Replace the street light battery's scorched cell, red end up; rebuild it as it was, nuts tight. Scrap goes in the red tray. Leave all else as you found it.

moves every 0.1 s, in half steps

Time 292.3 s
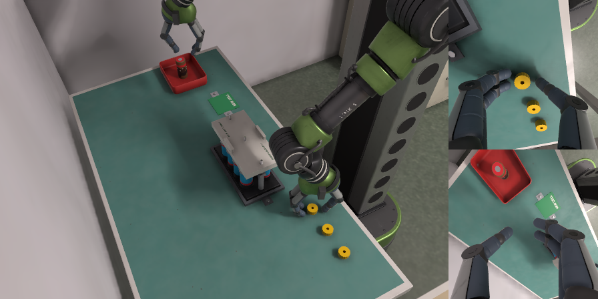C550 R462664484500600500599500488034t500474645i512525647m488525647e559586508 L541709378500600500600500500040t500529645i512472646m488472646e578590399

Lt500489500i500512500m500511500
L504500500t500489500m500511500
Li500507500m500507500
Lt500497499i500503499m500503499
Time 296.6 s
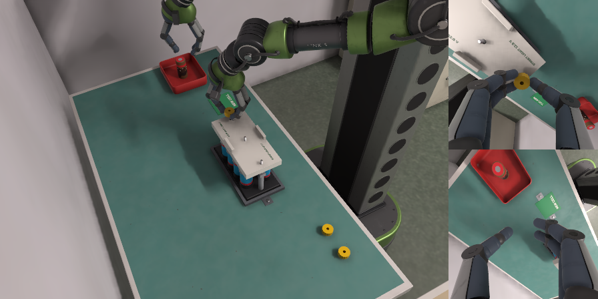C550 R462664484500600500599500488034t500474645i512525647m488525647e559586508 L491678433500600500410500543017t500518644i512483646m488484646e583590399

L502512500
L502512500
L500512500
L500510500
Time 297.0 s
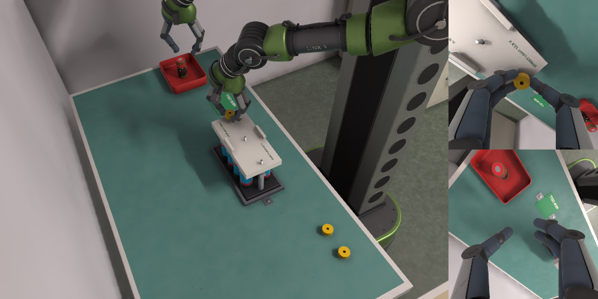C550 R462664484500600500599500488034t500474645i512525647m488525647e559586508 L492680433500600500410500543017t500517644i512483646m488484646e582590400

hold
L502500500
hold
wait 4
L500500502500504500500
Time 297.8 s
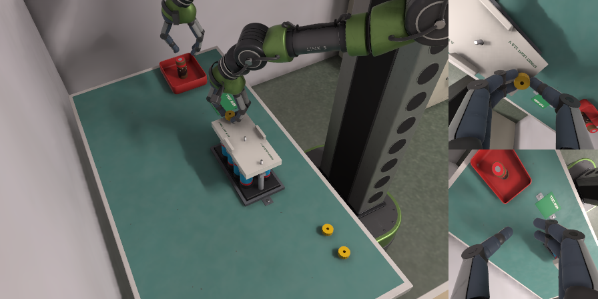C550 R462664484500600500599500488034t500474645i512525647m488525647e559586508 L492680433500600500410500543017t500517644i512483646m488484646e582590400

L502500502500522500500t500492498
L502500502500548500500
L504500502500576500500m500508497
L502500502500598500500m500507497
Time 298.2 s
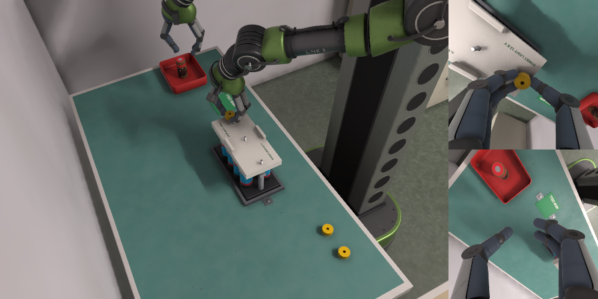C550 R462664484500600500599500488034t500474645i512525647m488525647e559586508 L492680433501600499420501560017t500518645i512484646m488485646e581590400

L502500502502618500500i500508497m500506497
L502500502502638502500
L502500502504652502500
L502500502504660500500
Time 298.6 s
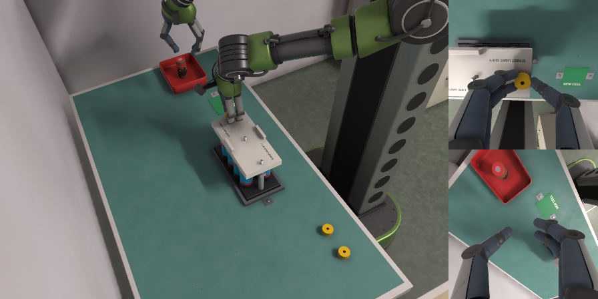C550 R462664484500600500599500488034t500474645i512525647m488525647e559586508 L492680433500600498474502597017t500518645i512484646m488485645e574590401

L502498502502664500500
L502498502502664498500
L502498502500664498500
L502498500500664498500
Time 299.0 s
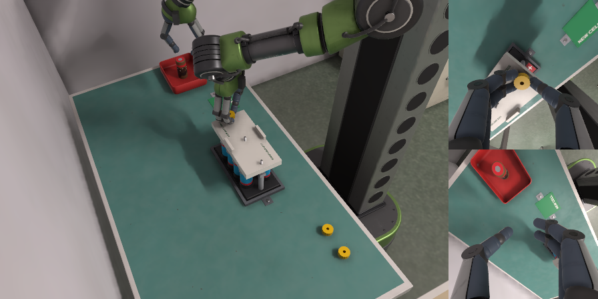C550 R462664484500600500599500488034t500474645i512525647m488525647e559586508 L492680433499600499548501588017t500518645i512483646m488484645e560587404

L502498500500664498500
L502498500498664498500
L502498500498664498500
L502498500498664498500
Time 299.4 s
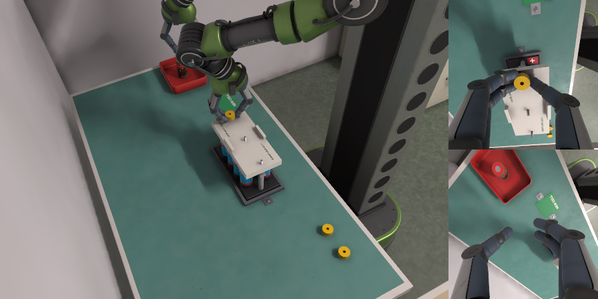C550 R462664484500600500599500488034t500474645i512525647m488525647e559586508 L492680433499600501600501510017t500518645i512484646m488484645e549584409

L500498500498666498500
L500500500496666500500
L500500500496666500500
L500500500496666502500
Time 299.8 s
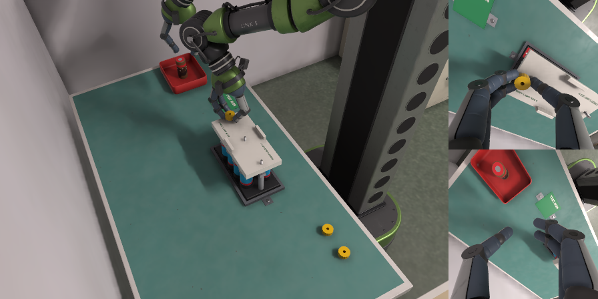C550 R462664484500600500599500488034t500474645i512525647m488525647e559586508 L492680433500600501579501438017t500518645i512484646m488484645e550583414

L500498500498666502500
L500498500498666502500
L500498500498666502500i500506498m500506499
L500500500498666502500
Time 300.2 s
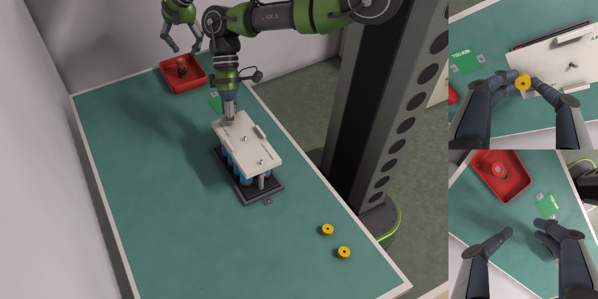C550 R462664484500600500599500488034t500474645i512525647m488525647e559586508 L492680433501600502493502400017t500519645i512485645m488485645e561587412

L500500502498666504500
L500500502498666504500
L500500502500660504500
L500498502500648504500
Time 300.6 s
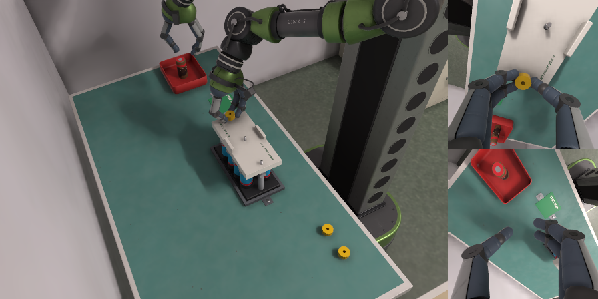C550 R462664484500600500599500488034t500474645i512525647m488525647e559586508 L492680433502600500419502441017t500519645i512485646m488485646e574590404

L500498502502636504500
L502500502502620506500
L500500502502606506500
L500498502502576506500
